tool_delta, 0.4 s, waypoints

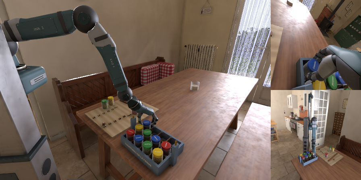R 55 484 657, 0 100 10, 100 0 2, 52, tips 15 13 125, 24 80 126, 6 80 125. Base. Camera 1303, -1 39 92, 100 2 0

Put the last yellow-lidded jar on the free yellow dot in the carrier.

R504499482500500500498t500500500i500499500m500500500 B500500500
